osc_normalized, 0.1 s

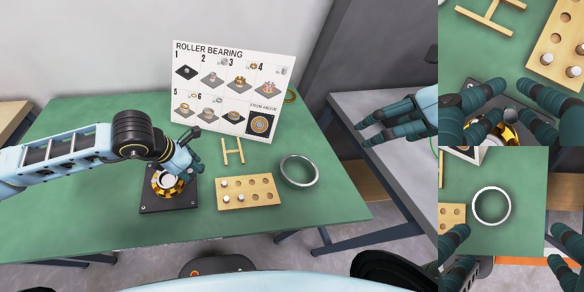R 322 -359 280, 31 2 -95, 6 -100 0, 78, tips 19 -48 131, 19 47 131, -19 47 131, -19 -47 131. L 383 40 101, 19 -39 -90, -89 -45 0, 9, tips 18 13 131, 19 -12 130, -19 -16 131, -19 16 131. Base. Camera 126 -8 538, 59 -5 -80, -9 -100 0

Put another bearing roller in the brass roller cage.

[-0.001, 0.003, 0.001, 0.000, 0.000, 0.000, -0.41, 0.000, 0.000, 0.000, 0.000, 0.000, 0.000, 0.000, 0.000, 0.000, 0.000, 0.000, 0.000, 0.005, 0.027, -0.025, 0.000, 0.000, 0.000, 0.83, 0.000, 0.000, 0.000, 0.000, -0.004, 0.007, 0.000, 0.000, 0.000, 0.000, -0.008, 0.000, 0.000, 0.000, 0.000]
